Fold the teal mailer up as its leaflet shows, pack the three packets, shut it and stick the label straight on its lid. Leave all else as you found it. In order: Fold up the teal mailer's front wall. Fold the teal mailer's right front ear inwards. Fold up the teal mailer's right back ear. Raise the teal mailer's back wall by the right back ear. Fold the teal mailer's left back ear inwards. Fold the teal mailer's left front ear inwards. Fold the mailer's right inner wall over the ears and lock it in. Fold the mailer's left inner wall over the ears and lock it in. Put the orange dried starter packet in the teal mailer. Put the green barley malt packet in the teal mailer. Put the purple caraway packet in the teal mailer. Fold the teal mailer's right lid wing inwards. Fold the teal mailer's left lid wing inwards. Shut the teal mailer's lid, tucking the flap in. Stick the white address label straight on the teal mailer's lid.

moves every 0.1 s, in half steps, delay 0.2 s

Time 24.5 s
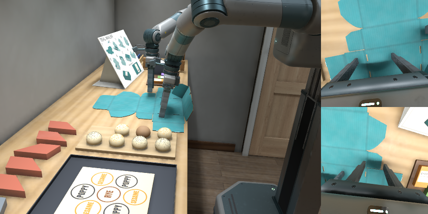C522 R493618595501600495505505600069e551523654 L509623542486599501504500600128e538509474

hold
hold
R499510498
R499518498
R499524496
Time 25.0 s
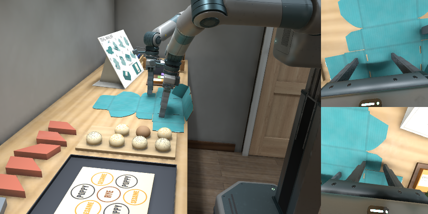C522 R493621596500600495503505600069e551524654 L509623542486599501504500600128e538509474

R499522496
R500514492
R501508489
R500508485
R500506481
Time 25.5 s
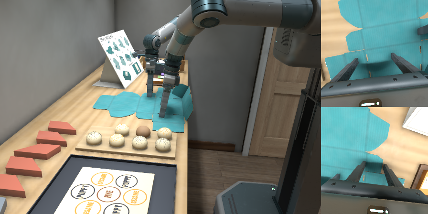C522 R493624595500600496503504600069e551526652 L509623542486599501504500600128e538509474

R501506483
R500504487497498497500
R499500490497498484500
R500492492497500470500
R497486490498500459500
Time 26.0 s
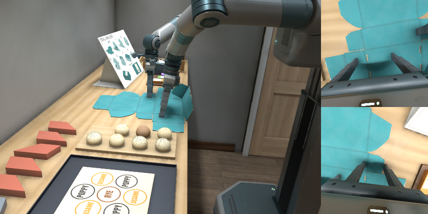C522 R493624594500600496503504600069e551526651 L509623542486599501504500600128e538509474

R498480488498500459500
R501474483501498470500
R502470480506496486500
R503468474
R503466470
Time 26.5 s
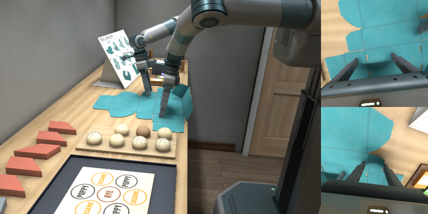C522 R492621593526596497504502600070e547530635 L509623542486599501504500600128e538509474

R502468466
R503474461498498501494
R502490453496500507500
R503504441496500514486
R503512441496500520500
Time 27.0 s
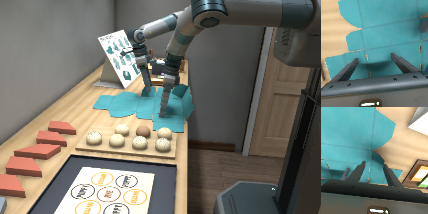C522 R493614589527596501502498600065e545526630 L509623542486599501504500600128e538509474

R499512444496500522491
R499514450497500524500
R500520454498500521494
R501528462500500519500
R501536470498500515500e500510492
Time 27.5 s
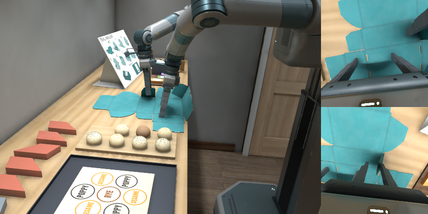C522 R492616578513599500502499600046e545524631 L509623542486599501504500600128e538509474

R500536481
R501530489
R499518496
R498506501
R496484507500500492500
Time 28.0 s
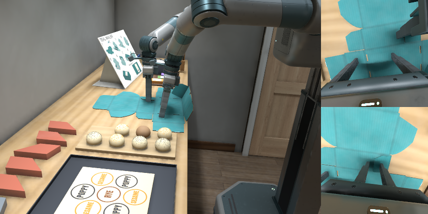C522 R492622572503600500503500600040e545526630 L509623542486599501504500600128e538509474

R493462519499500484497
R488450537500500479500
R487454554499500477497
R487476567499498482500
R490496570499500484476
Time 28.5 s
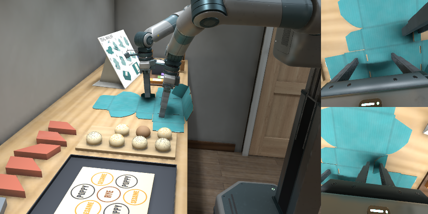C522 R491617576512599500503500600034e545525629 L509623542486599501504500600128e538509474

R493508552
R496510528501500496500
hold
R501504502
hold
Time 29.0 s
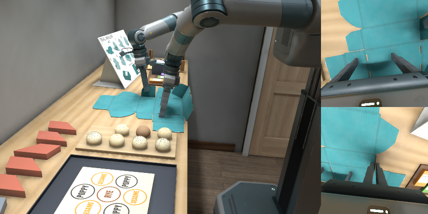C522 R489616587521598499502500600010e545526630 L509623542486599501504500600128e538509474

hold
hold
R502500499500500500497
hold
R500498500500500500497
hold
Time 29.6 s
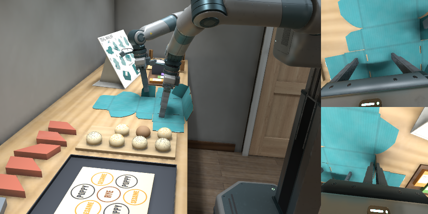C522 R489616587521598500502500600010e545526630 L509623542486599501504500600128e538509474

R502498499
R506492500500500508500
R517484501501500516500
R530476501499500525508
R544470501499498530500
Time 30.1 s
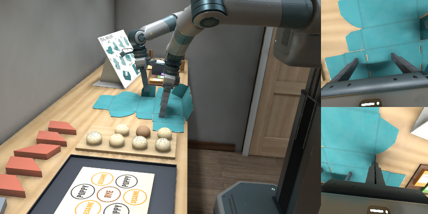C522 R490616587519598500502500600002e545526631 L509623542486599501504500600128e538509474

R552472499499498530500
R556478498501498529508
R555486496500498527500
R555496496500498527500e514478540
R553506496500498527500
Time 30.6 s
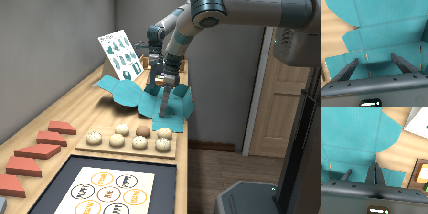C522 R496612587497600500503500600003e549516650 L509623542486599501506500600128e538509474

R553516496502498527500
R551524497502498527500
R547528496501498525500
R534526496499498517500
hold
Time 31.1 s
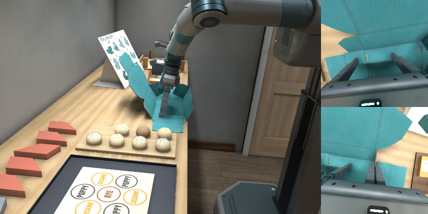C522 R507612587471596501503500600003e553513659 L510623542486599501506500600128e538509474

hold
hold
R503506497501498498500
hold
hold
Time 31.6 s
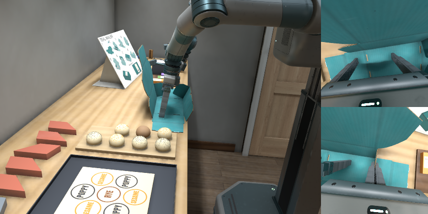C522 R511614587463593501503500600003e554516661 L510623542486599501506500600128e538509474

R508510500499498498505
R515514500
R521520500
R525526499
R518532499501500489500
R512536498500500485500
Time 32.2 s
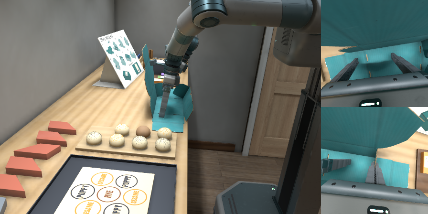C522 R512615587461592501503500600003e554517661 L510623542486599501506500600128e538509474

R502540499500502481500
R496544499500502481500
R489548499499502482500
R485550500499500484500
R488544502
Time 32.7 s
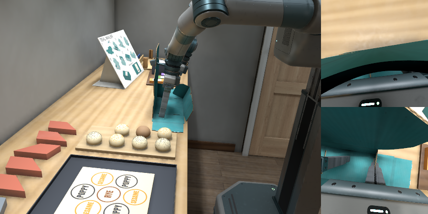C522 R514619587468595501504500600003e554518660 L510623542485599501506500600128e538509474

R494538502500500494500
hold
R497530503
hold
hold
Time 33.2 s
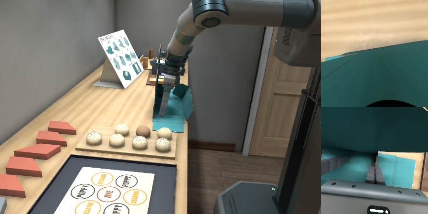C522 R514622586473596501504500600003e553520658 L509623542485599501505500600128e538509474

hold
R496526501501500498490 L507498489506502500472
L511472480515502502460
L515454462528506504460
L513444441537506505460e549480353
L516454424542508506460e569492328
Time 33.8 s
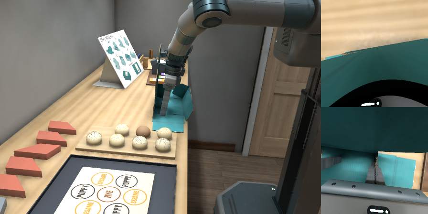C522 R514623586473596501504500600002e553520658 L511622540485599505506495600084e539509471

L514470416544508505460e582510331
L503482413545508505460e591522340
L488488414544508505486
L470492421544508505500
L454496431542508506500e582574406
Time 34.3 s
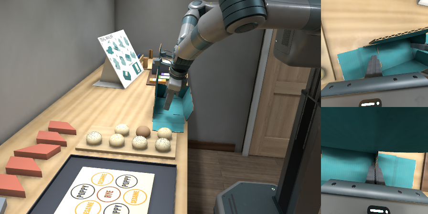C522 R514623586473596501504500600002e553520659 L513614524483591536513465593000e553508437

L434500443538506507500e567594433
L419502456536506508500e546606465
L408504486525504507500e506580506
L406506521
L436504566
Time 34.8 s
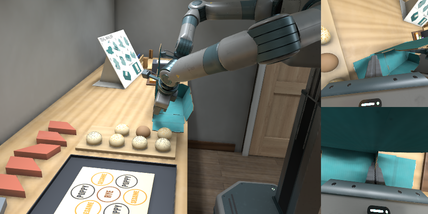C522 R514623586473596501505500600002e553520659 L500613511482576562519441579000e569523418

L483504593
L531504572501500502500e479488521
L565502528499500504500e508476485
L576500502498498507500e520460469
L575500506495498510500
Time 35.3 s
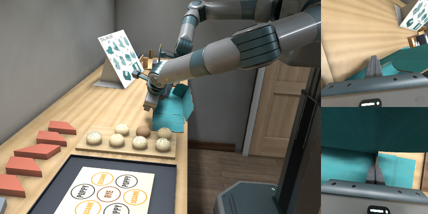C522 R514623586473596501505500600002e553520658 L494614523481574565521438576000e562529426

L569500521493498512500
R499526504 L555500537493500511500e486460510
L543500545494500508500
L534500550496500507500
L523502554495498510500e506570505
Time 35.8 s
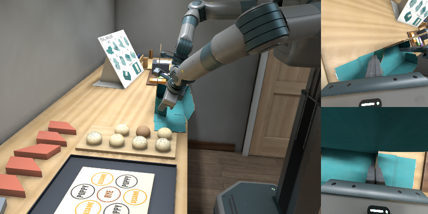C522 R513623586473596501504500600002e553520658 L508614526474574562524443579000e563518423

L509500562493496512500
L493500571492496515500
L476500579491496513500
L464500566492498509500
L463498543495498504500
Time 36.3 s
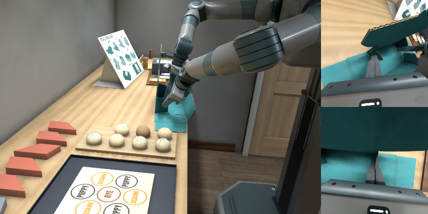C522 R513623586473596501505500600002e553521659 L511614537466575557527450582000e563530425

L470498524
L477498513
L486500509
L489500505
hold
